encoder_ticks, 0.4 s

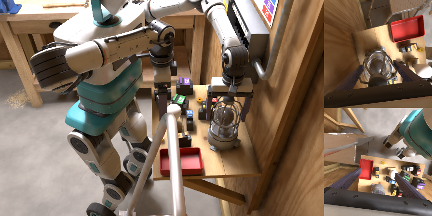R joints 139 35 -112 115 129 -83 39, 350 -130 227, 0 0 -100, -50 87 0, 128. L joints 117 0 -125 64 -49 75 -16, 533 10 120, 0 0 -100, -91 -42 0, 114. Torso joints 369. Base. Camera 699 -778 902, -35 64 -69, 89 46 -2
3632,2448,771,3353,3517,1101,2496,128,3380,2045,623,2772,1493,2900,1871,114,369,0,0,2048

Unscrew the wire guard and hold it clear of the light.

3631,2447,770,3353,3516,1101,2496,128,3337,2071,706,2771,1405,2941,1284,114,369,0,0,2048
